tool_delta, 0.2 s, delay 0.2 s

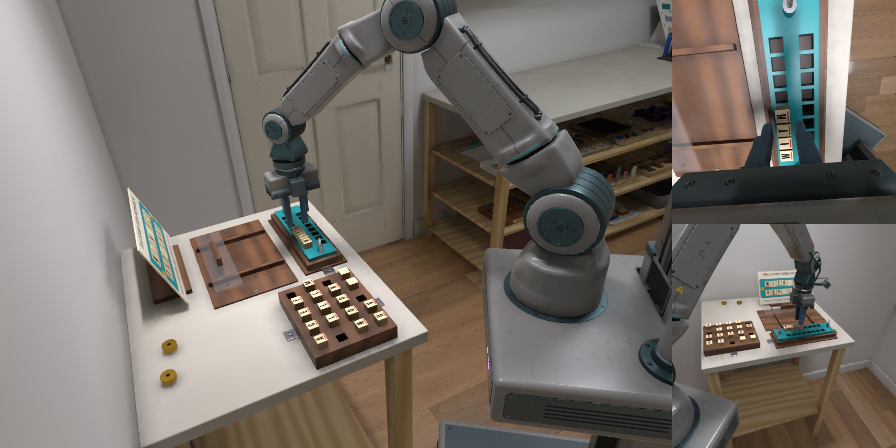R -134 538 943, -1 100 -1, 91 1 41, 26. Base. Camera 615, -4 51 86, 100 8 0

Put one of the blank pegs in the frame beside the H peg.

R417510488 B500500500
